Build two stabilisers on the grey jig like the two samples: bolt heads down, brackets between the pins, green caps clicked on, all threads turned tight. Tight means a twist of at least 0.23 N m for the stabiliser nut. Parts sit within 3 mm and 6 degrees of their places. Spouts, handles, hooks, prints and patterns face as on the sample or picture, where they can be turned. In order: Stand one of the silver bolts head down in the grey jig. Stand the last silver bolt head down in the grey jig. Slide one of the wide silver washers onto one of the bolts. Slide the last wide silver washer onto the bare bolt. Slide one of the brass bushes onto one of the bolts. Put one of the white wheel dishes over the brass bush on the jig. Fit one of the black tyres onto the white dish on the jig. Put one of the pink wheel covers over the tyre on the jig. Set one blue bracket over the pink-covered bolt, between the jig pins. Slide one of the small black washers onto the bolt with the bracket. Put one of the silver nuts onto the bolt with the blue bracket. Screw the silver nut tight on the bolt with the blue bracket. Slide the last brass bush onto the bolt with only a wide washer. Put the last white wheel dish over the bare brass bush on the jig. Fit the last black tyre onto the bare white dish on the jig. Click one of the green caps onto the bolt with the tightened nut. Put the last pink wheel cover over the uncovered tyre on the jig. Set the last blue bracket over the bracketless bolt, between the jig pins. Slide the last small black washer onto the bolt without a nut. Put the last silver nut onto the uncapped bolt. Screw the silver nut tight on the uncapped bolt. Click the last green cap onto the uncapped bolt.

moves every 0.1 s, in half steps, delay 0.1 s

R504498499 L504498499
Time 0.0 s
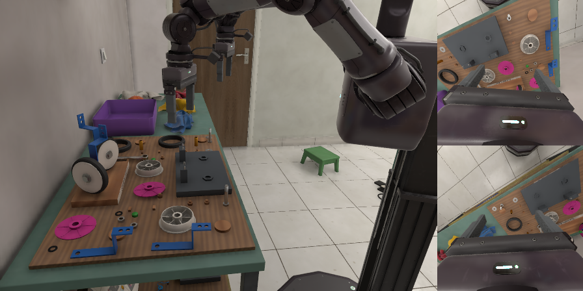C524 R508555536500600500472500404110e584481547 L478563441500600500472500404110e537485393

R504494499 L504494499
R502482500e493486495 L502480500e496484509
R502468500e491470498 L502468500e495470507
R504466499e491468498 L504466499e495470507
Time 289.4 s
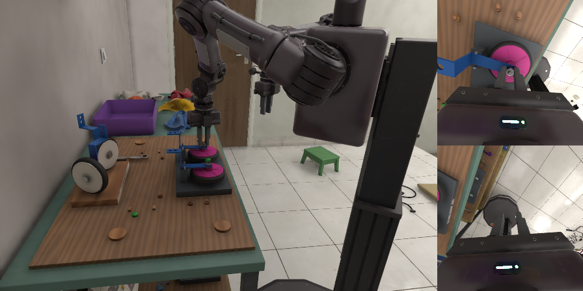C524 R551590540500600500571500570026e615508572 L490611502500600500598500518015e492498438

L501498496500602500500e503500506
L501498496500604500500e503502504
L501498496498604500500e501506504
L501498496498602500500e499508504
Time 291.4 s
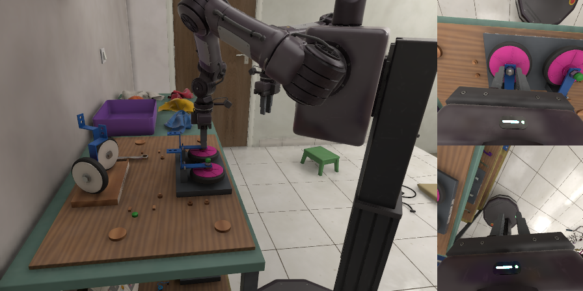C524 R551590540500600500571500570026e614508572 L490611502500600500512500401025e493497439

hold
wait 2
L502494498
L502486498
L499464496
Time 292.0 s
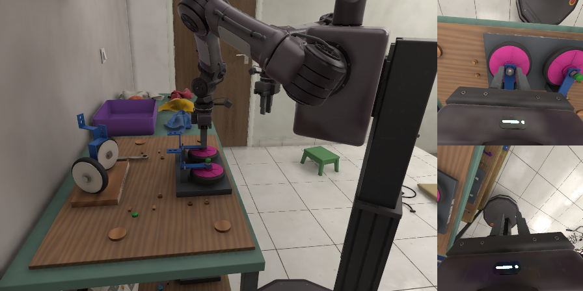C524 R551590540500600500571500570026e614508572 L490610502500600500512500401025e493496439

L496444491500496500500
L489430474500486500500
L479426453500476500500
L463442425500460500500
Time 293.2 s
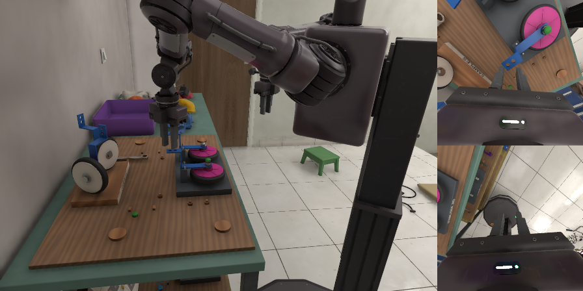C524 R551590540500600500571500570026e615509572 L463594452500600500590500456025e484498382

L442518387498438500500
L446538398498444500500
L455560413498452502500
L468576437498464502500e497552474
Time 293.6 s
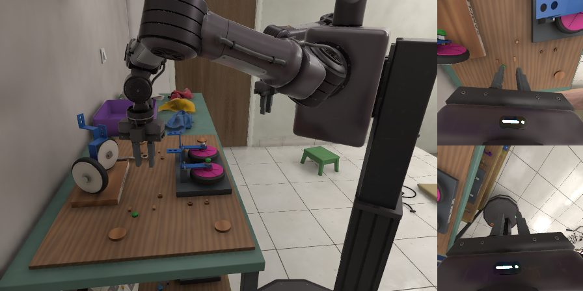C524 R551590539500600500571500570026e615509572 L450600429501600500600499500025e486507368

L480582461500478502500e491558487
L492572479500490500500e490546500
L499552492500496500500e491534506
L500528500e494524503
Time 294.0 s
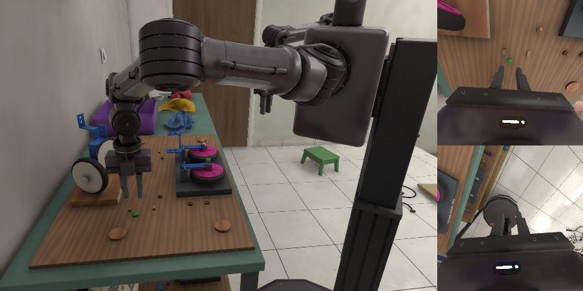C524 R550590539500600500571500570026e615509572 L446617421501600500599499515025e485517366

L502512500e496514503
Le498508500
L502500500
hold
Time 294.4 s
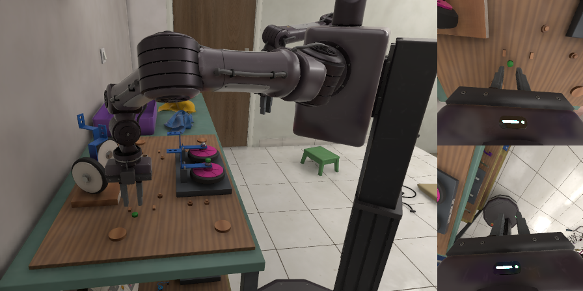C524 R551590539500600500571500570026e615509572 L446620421500600500599500516025e485520366

hold
hold
hold
L504498501
L503496504
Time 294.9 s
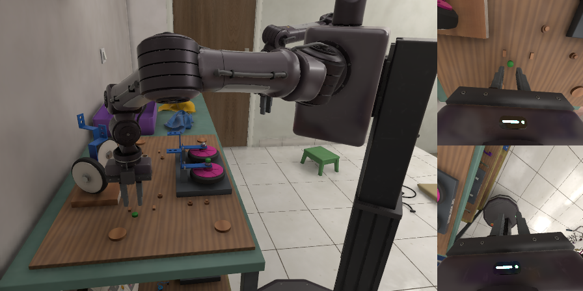C524 R551590539500600500571500570026e615509572 L446620421500600500599500516025e485520366

hold
hold
hold
L504502499
L504508499
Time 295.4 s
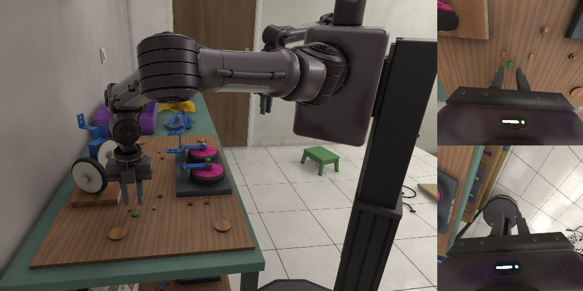C524 R551590540500600500571500570026e615509572 L446620421500600500599500515025e485520366

L502520498
L500532498
L502536500
L502530500
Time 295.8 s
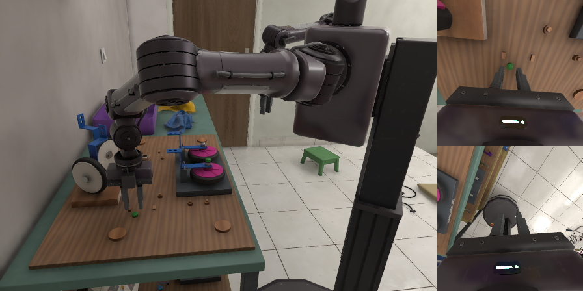C524 R551590539500600500571500570026e615509572 L446625421501600500599499515025e484521367

L502520498
L502508498
hold
L502498502
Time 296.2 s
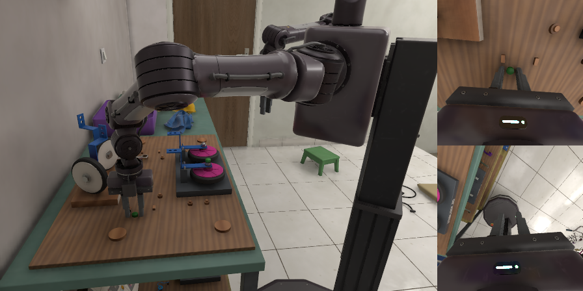C524 R551590539500600500571500570026e615509572 L446630421500600500599500516025e483523368

L502498502500500502474
hold
hold
hold
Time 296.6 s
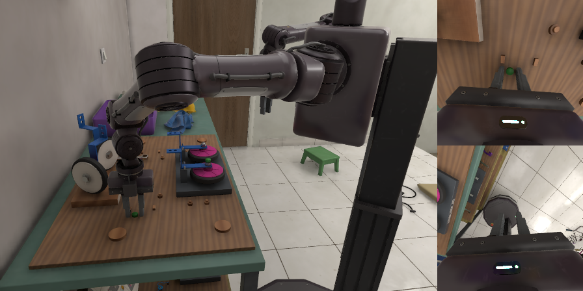C524 R551590540500600500571500570026e615509572 L446630421500600500599500515025e483523368

hold
hold
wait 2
L502494500
L502486500
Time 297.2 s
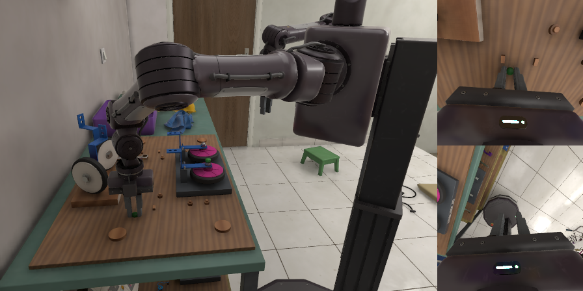C524 R551590539500600500571500570026e615509572 L446629421500600500599500516015e483523368

L502466500
L504444501
L508416509
L514396520e506462499
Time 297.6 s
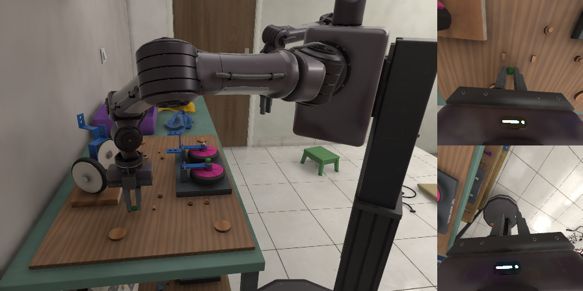C524 R550590539500600500571500570026e615509572 L446620422500600500599500516015e485519365

L524392538e499460514
L534402559e492452534
L546428581e486448554
L553454598e482450568
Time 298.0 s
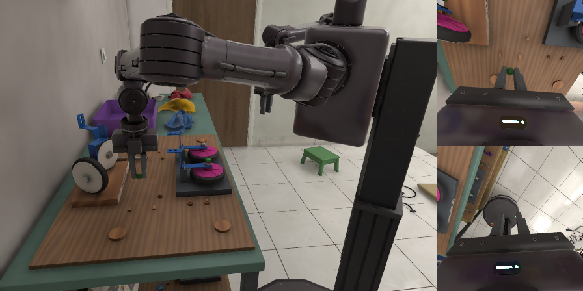C524 R551590539500600500571500570026e614509572 L452598432499600500599501516015e485509370

L559474607e480458587
L561484608e481472591
L562488610e483484595
L562490610e493476603
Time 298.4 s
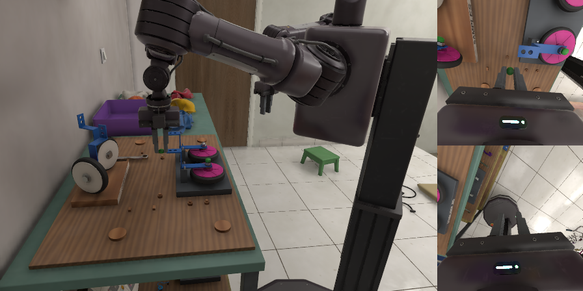C524 R551590540500600500571500570026e614508572 L465593456499600499599501516015e481502390

L562490610e502474607
L561490608e506486607
L561494608e510500606
L558502603e516508605
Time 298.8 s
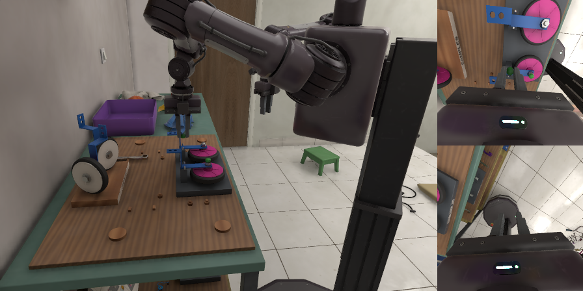C524 R551590540500600500571500570026e615508572 L478591481500600499599500516015e482498413

L549518588e517518592
L540534570e517524578
L524542540
L511538516502500500500
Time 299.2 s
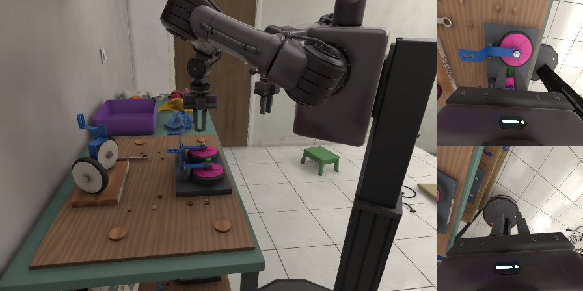C524 R551590540500600500571500570026e614508572 L488596499500600499599500515015e486502430

L505526503
L502512498
L500502498
hold
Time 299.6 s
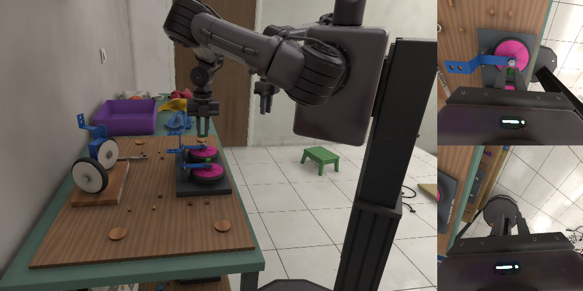C524 R551590540500600500571500571026e614508572 L489601501500600500599500516015e485504431

hold
hold
hold
hold
L501500494
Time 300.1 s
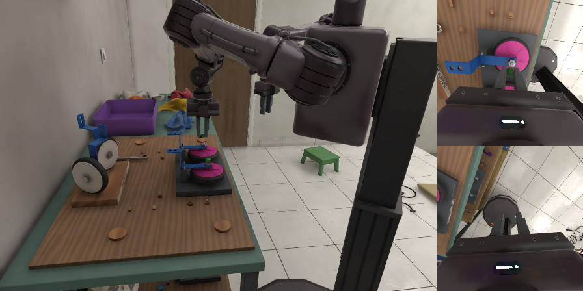C524 R551590540500600500571500570026e615509572 L489601501500600500599500516015e485505431

L499500494
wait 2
L501498496
hold
L502500498
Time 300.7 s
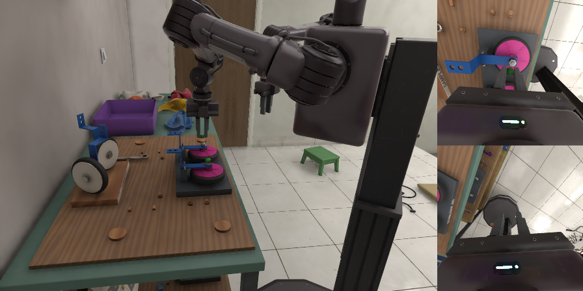C524 R551590540500600500571500570026e615509572 L489602500500600500599500516015e485505431

L502502502
L505508503
L507518505
L507522505
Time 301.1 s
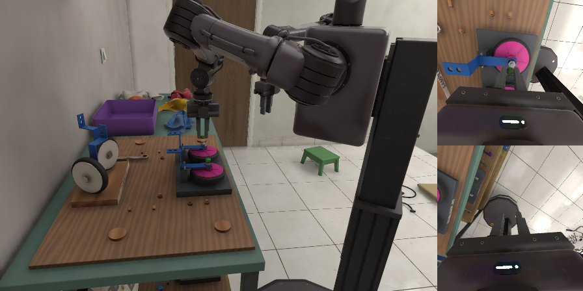C524 R551590540500600500571500570026e615509572 L489603501500600500599500516015e485505432

L504522501
L502516498
L500508498
L500504498
